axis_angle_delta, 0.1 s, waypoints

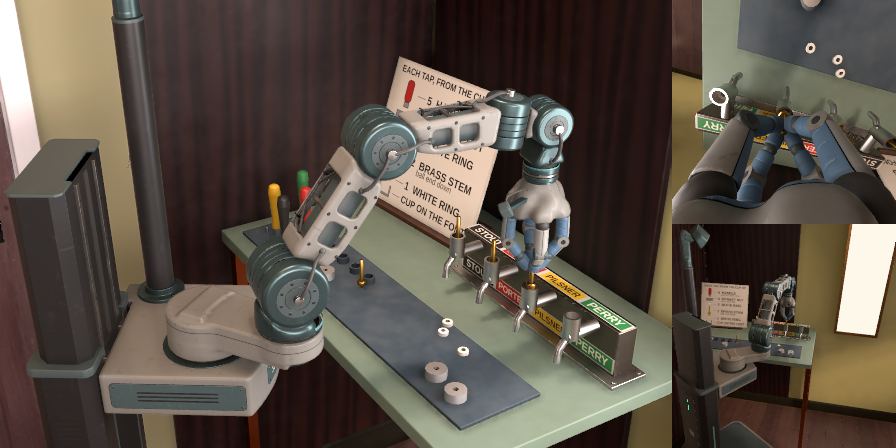R 622 104 177, 0 0 -100, -7 100 0, 3, tips 0 -11 157, 11 0 157, 0 11 157, -11 0 157. Base. Camera 382 -1356 1011, -6 88 -46, 100 6 -2

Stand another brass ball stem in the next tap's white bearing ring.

position: 0.0 0.0 -1.0; rotation: 0.80 0.21 0.57 0.2; gripper: 0.0; thumb: 0.0 0.6 -0.4; index: -1.2 0.0 -0.7; middle: 0.0 -1.3 -0.7; ring: 1.3 0.0 -0.7
base: 0.0 0.0 0.0
